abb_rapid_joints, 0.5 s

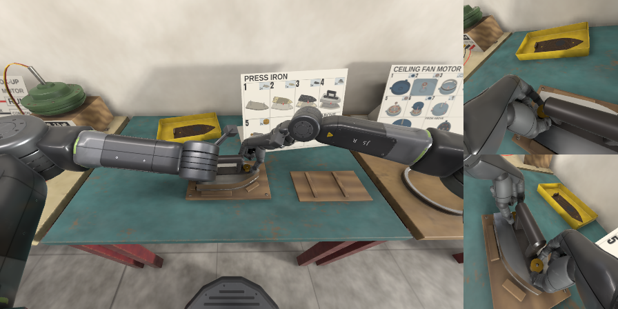R joints 102 43 -96 104 -81 46 -166, 494 -54 71, -22 19 -96, 66 75 0, 11, tips 15 29 125, 15 66 126, 6 43 74, -10 40 66, -22 39 59. L joints 103 29 -97 122 54 -103 143, 482 84 72, 21 -21 -95, -70 -72 0, 11, tips 14 -29 125, 15 -66 126, 6 -43 73, -10 -40 65, -21 -39 59. Torso joints 179. Base. Head 0 37. Camera 164 -1 480, 68 0 -73, 0 -100 0
T_ROB_R: MoveAbsJ [101.9,43.0,-95.7,103.7,-81.2,46.1,-165.8], vmax, fine, tool0;
T_ROB_R: g_MoveTo 10.8;
T_ROB_R: Set_thumb [15.2,28.9,124.6];
T_ROB_R: Set_index [15.2,66.5,125.9];
T_ROB_R: Set_middle [5.9,42.9,73.5];
T_ROB_R: Set_ring [-9.7,39.8,66.0];
T_ROB_R: Set_little [-21.5,39.0,59.4];
T_ROB_L: MoveAbsJ [103.2,28.5,-96.8,122.4,54.1,-102.7,143.3], vmax, fine, tool0;
T_ROB_L: g_MoveTo 11.0;
T_ROB_L: Set_thumb [14.4,-28.7,124.9];
T_ROB_L: Set_index [15.0,-66.2,125.7];
T_ROB_L: Set_middle [5.9,-43.3,73.0];
T_ROB_L: Set_ring [-9.7,-40.2,65.1];
T_ROB_L: Set_little [-21.2,-39.3,58.7];
Set_torso [179.4];
Set_base [0.0,0.0,0.0];
Set_head [0.0,37.2];

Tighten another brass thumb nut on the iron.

T_ROB_R: MoveAbsJ [97.0,44.8,-89.4,112.4,-104.6,51.2,-134.0], vmax, fine, tool0;
T_ROB_R: g_MoveTo 0.0;
T_ROB_R: Set_thumb [16.2,41.0,120.8];
T_ROB_R: Set_index [16.6,53.5,122.1];
T_ROB_R: Set_middle [6.0,43.3,68.6];
T_ROB_R: Set_ring [-9.6,40.2,60.7];
T_ROB_R: Set_little [-20.4,40.0,55.1];
T_ROB_L: MoveAbsJ [104.5,40.9,-98.4,126.7,49.5,-78.5,113.3], vmax, fine, tool0;
T_ROB_L: g_MoveTo 0.0;
T_ROB_L: Set_thumb [16.5,-41.9,120.5];
T_ROB_L: Set_index [17.3,-52.7,121.6];
T_ROB_L: Set_middle [6.2,-43.7,68.6];
T_ROB_L: Set_ring [-9.9,-40.2,60.6];
T_ROB_L: Set_little [-20.2,-39.8,54.7];
Set_base [0.1,-0.1,0.0];
